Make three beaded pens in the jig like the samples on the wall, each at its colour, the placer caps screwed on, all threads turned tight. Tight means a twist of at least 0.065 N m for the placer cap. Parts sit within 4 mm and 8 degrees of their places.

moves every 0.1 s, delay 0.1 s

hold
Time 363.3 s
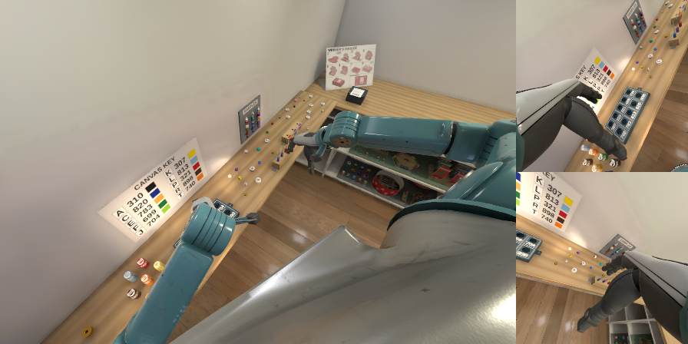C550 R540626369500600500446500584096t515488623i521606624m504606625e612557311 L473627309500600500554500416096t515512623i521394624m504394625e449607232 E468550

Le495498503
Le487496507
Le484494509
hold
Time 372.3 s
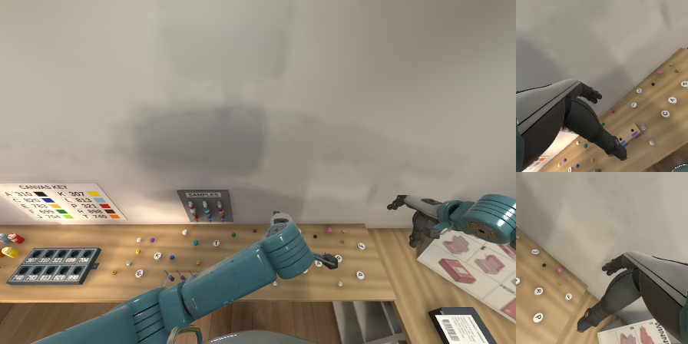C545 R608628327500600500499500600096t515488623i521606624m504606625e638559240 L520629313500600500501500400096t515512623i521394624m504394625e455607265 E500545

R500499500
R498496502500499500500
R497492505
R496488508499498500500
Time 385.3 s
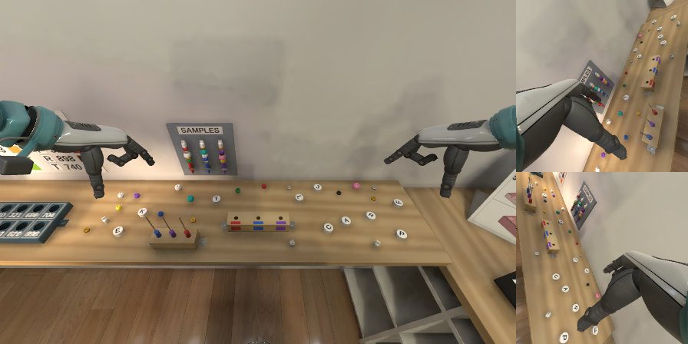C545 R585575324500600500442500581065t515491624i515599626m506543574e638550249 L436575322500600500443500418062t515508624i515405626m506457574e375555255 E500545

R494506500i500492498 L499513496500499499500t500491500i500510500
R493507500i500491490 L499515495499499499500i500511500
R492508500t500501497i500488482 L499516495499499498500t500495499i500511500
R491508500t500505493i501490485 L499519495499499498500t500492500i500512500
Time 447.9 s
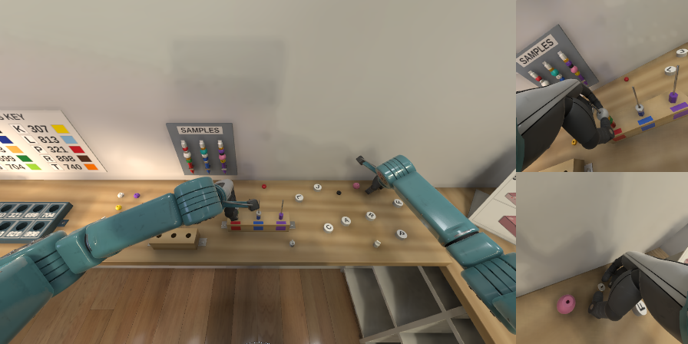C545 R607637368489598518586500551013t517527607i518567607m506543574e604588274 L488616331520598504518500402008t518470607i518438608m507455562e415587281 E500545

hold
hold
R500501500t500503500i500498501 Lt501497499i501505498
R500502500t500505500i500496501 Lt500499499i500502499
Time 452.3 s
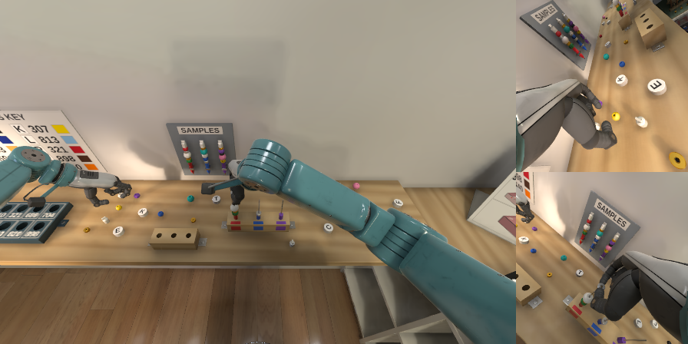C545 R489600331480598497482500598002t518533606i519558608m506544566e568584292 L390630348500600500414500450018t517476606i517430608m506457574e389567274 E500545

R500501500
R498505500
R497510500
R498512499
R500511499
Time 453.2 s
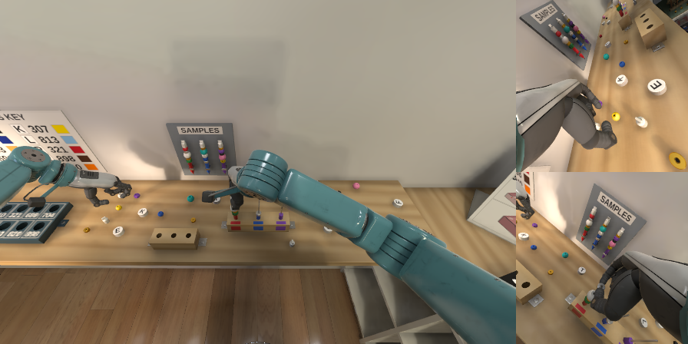C545 R488605331479598497482500598003t518533606i519558608m506544566e568586291 L390630348500600500414500450018t517476606i517430608m506457574e389567274 E500545

R500501500 L500501500t500497500i500503500
R500507500 L501505498t500498499i500502499
R500513500 L502510495t500498500i500502500
R501514500499500500500 L502513494i500501500
R500512500 L502513495t500498499i501503499m500500498
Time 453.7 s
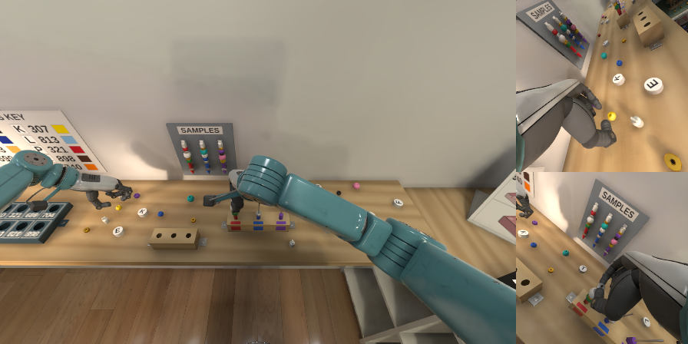C545 R488610331479598496482500598003t518533606i519558608m506544566e569588289 L391634346500600500414500449015t517474606i517432608m506457574e389568272 E500545

R500508500 L502511497t500501500i500501500m500499500
L502508498t500500501m500500501
L501504499
Li500499500
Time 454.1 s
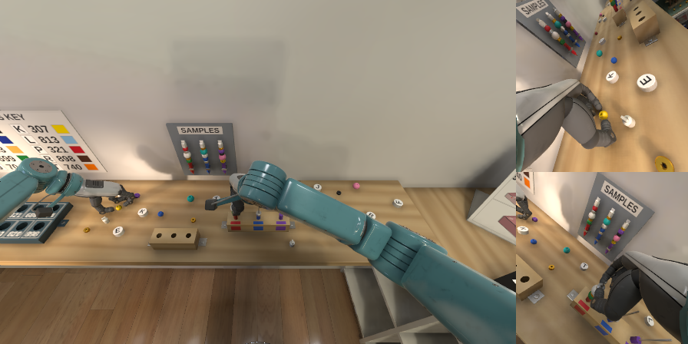C545 R488612331479598496482501598003t518533606i519558608m506544566e569589288 L391637345500600500414500450014t517474607i517433608m506457574e389570272 E500545

L500500500
hold
Rt500501500i500497499 Lt500497499i500503500
Rt500501500i500499500 L500501500t500495499i500505500
R500501500t500499500i500501500
Rt500499500i500501500 L500501500i500505500
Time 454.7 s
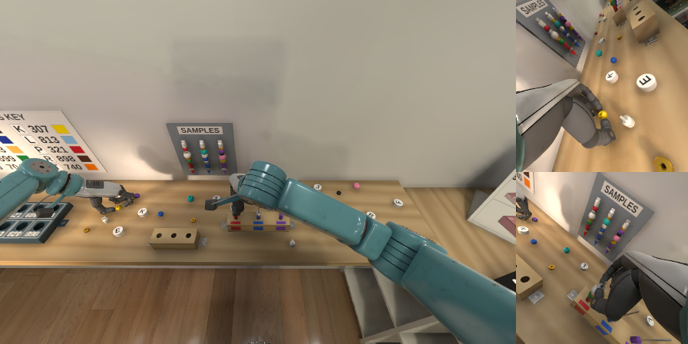C545 R488612331479598496482500598004t518533607i519559609m506544566e569589288 L391638345500600500414500449008t517470606i518436608m506457574e389570272 E500545

R500498500t500497500i500502499 Li500505500
R500488500t500497501i500502499 Lt500499500i500505500
R501479500501499499500t499495500i499507500m500500501 L501498500500501500500t501498500i501505500
R507476503502495498500t499492500i499510500m500499504 L501491500500502500500t501500500i500501499
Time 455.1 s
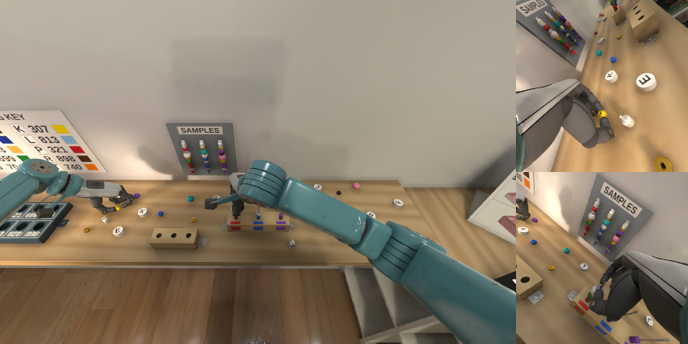C545 R488609331480598496482500598008t518530607i519561608m506544567e569587290 L391638345500600500414500450005t517468606i518440608m506457574e389570272 E500545

R515478506503492497500t499494499i499508500m500500505 L504482499500503500500t500498499i500502498m500500498
R528486511504489496500m500500505e529487506 L515476498500504500500t500496498i501504497m500500497
R539494515505487495500m500500504 L528474497500507500500t500496498m500500497
R548499518505485495500 L540475495500509500500t500495498i501506498m500500497e490490492
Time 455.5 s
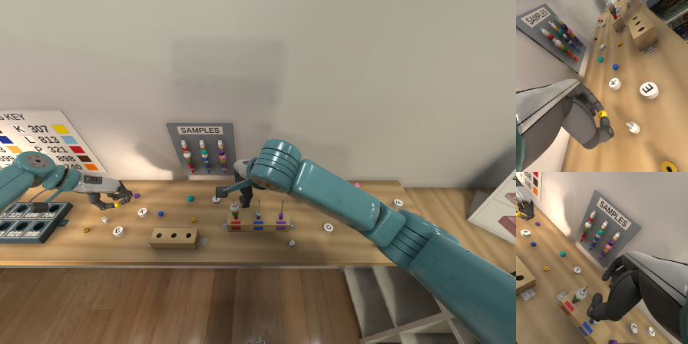C545 R497601334485599499469496595019t517523606i518570608m506544572e580582292 L396630344500600500411500454003t518467606i518441607m506457572e386567269 E500545

R551501519505484494500 L548475494500510500500m500500497
R552502519506484494500 L551475493500510500500m500500497
R552504519506484494500 L551476493500510500500m500500497
R552507519506484494500 L552477494500510499500m500500497
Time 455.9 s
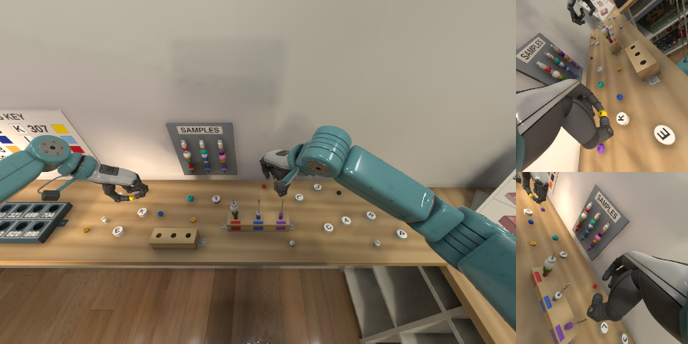C545 R522602344494600506445492583019t517523606i517570608m506544574e599577287 L419617342499600500405499470003t518467606i518441608m506457568e384564268 E500545

R551509519506484494500 L553477494499510499500
R551512519506484494500 L553479493499510499500m500500497
R551514519506484494500 L553480494500511499500e514498518
R550516518506484494500 L554482494500511500500e517498521
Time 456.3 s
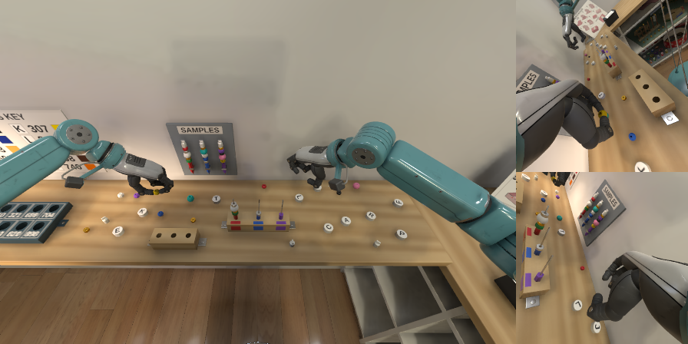C545 R542606351500599513428491569019t517523606i517570608m506544574e612572280 L439609339500600500402500483003t518467606i518441608m506457565e389564274 E500545

R549518518506483493500 L554484494500510500500i501506497m500499499e520500523
R549521518506483493500 L555488493500510499500e524502524
R548522518507484494500 L555489493500510499500
R548524517507484494500 L556491493500510500500
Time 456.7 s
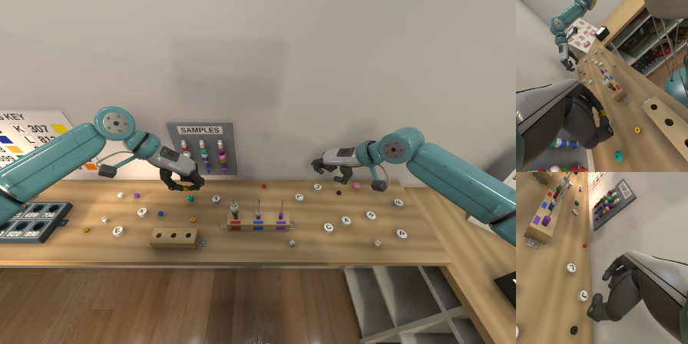C545 R566615361504597524412493546019t517523606i517570608m506544574e617570276 L466602336500600500400500500003t518467606i518441608m506456563e398564285 E500545

R547525516507483493500 L557494493500510500500
R544525516506484493500 L557496493500510499500
R540523515506486494500 L556498493500510499500
R532518511505489495500 L556499493500510500500
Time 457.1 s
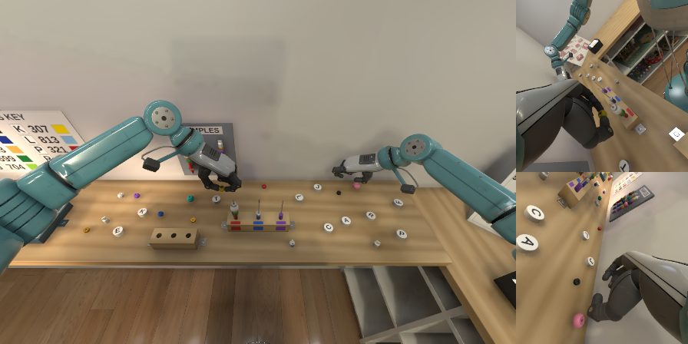C545 R583624367506594532404497527019t517523606i517570608m506544574e613572279 L487601334500600500401500514003t518467606i518441608m506456563e415566295 E500545

R523512508503492496500 L556499493500510500500
R512506505 L554499493500510499500e545494514
L549500494500509500500
R500500500501499499500 L538500495500507500500
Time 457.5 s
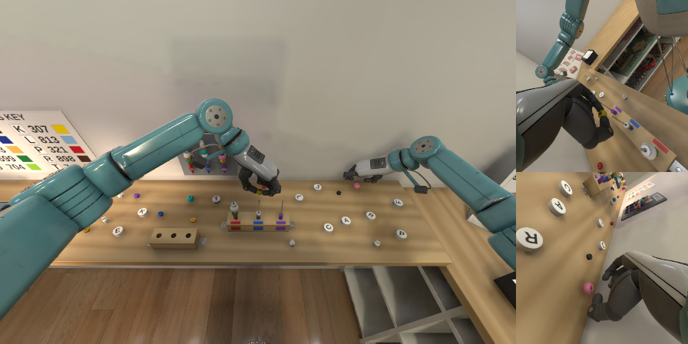C545 R591629370506593536402500517019t517523606i517570608m506544574e610572283 L511601331500600499404500528003t518467606i518441608m506456563e435564301 E500545

L527501496500505500500
R500500500500500500500 L514500499
L504500500501501499500
hold
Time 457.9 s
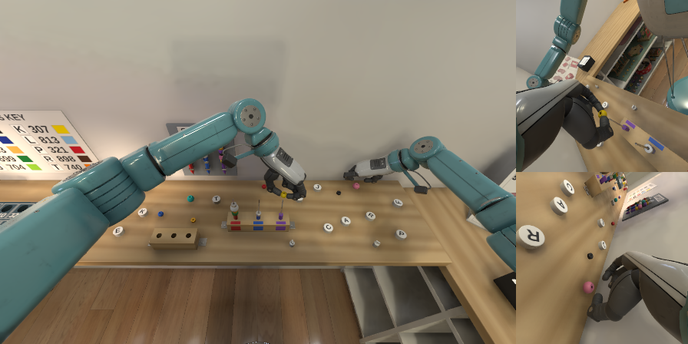C545 R591629370506593537401500517019t517523606i517570608m506544574e610572283 L521601330499600499406500534003t518467606i518441608m506456563e442563302 E500545

L499500500
hold
L500505501
L499510501
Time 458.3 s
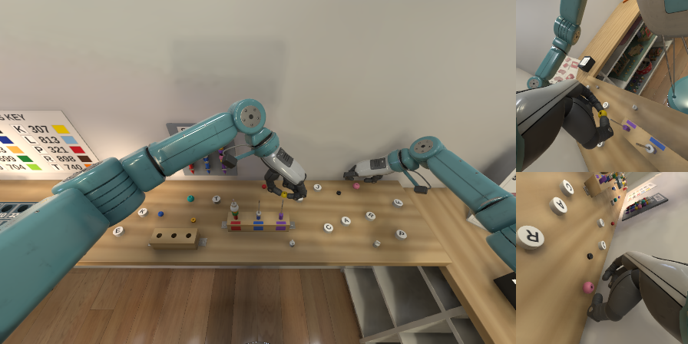C545 R591629371506593537401500517019t517523606i517570608m506544574e610572283 L521601330500600500406500534003t518467606i518441608m506456563e442564302 E500545

L499511501
L500510501
hold
hold
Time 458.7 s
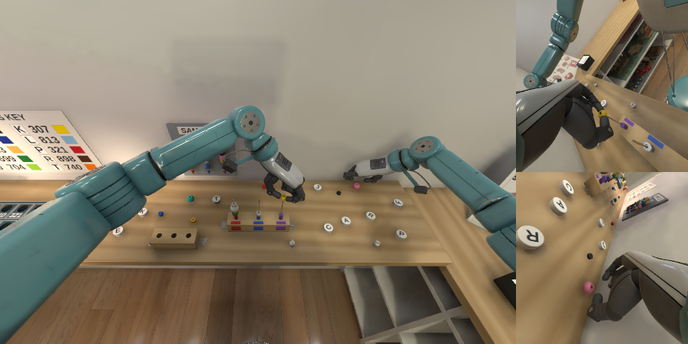C545 R591629370506593537401500517019t517523606i517570608m506544574e610572283 L521605330500600500406500534003t518467606i518441608m506456563e442565301 E500545

L500500500
hold
R500501500 L500501500
R500505499 L500506502
R500511499 L501513503
R500514499 L501519502
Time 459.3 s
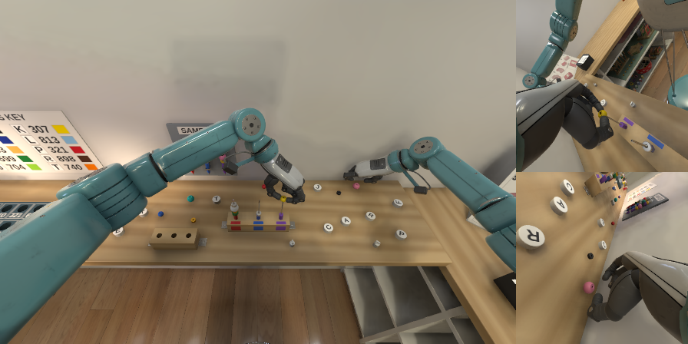C545 R591631370506593537401500517019t517523606i517570608m506544574e609573283 L521608331500600500406500534003t518467606i518441608m506456563e443567301 E500545

R500514499 L500523500
R499511500 L500525500500499500500
R499508501 L500524500
R500504501 L500519500
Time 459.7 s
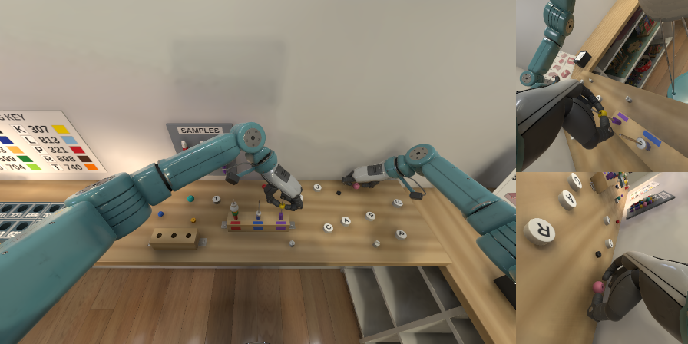C545 R591636370506593537401500517019t517523606i517570608m506544574e607575283 L521617331500600500406500534003t518467606i518441608m506456563e444571299 E500545

L500513500
L500507500
R500500500
hold
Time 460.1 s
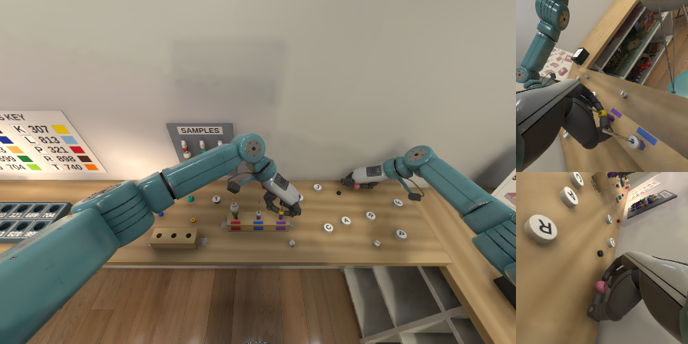C545 R591636370506593537401500517019t517523606i517570608m506544574e607575284 L521622331500600500406500534003t518467606i518441608m506456563e445573298 E500545

hold
Rt500505500i500495499 L500501500t500498499i501503499
R500501500 Lt500501500i500501500
Ri500495500 L500500500i500499500
Ri500495500 L500497500t500502500i500498499
